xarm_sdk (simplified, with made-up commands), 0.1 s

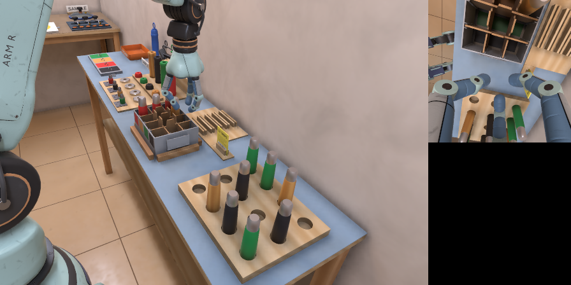R 445 38 148, 1 1 -100, 79 -61 0, 30, tips 0 -24 146, 20 12 147, -20 11 146. Base. Camera -93 -438 518, 68 47 -57, 60 -80 5
arm.set_servo_cartesian([445.3, 38.2, 147.8, 179.9, -0.8, 52.4])
arm.set_gripper_position(182)
arm.move_thumb(0.0, -23.7, 146.0)
arm.move_index(20.0, 11.7, 146.6)
arm.move_middle(-19.8, 11.4, 146.2)
base.move(0.0, 0.0, 0.0)

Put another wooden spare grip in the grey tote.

arm.set_servo_cartesian([414.1, -6.8, 145.5, 180.0, -0.3, 52.4])
arm.set_gripper_position(183)
arm.move_thumb(0.0, -23.8, 146.0)
arm.move_index(20.2, 11.7, 146.5)
arm.move_middle(-19.4, 11.5, 146.1)
base.move(0.1, 0.0, 0.0)
